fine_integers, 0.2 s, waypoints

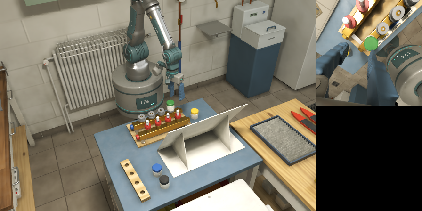R 383 82 1025, 0 -1 -100, -88 -47 1, 53. Base. Camera 1544 -451 1973, -73 28 -63, 39 92 -5
38321,8156,102505,26862,-16066,39,5336,0,0,0

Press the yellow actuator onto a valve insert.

39835,12192,100609,26676,-16536,-55,5337,-1,-2,-2
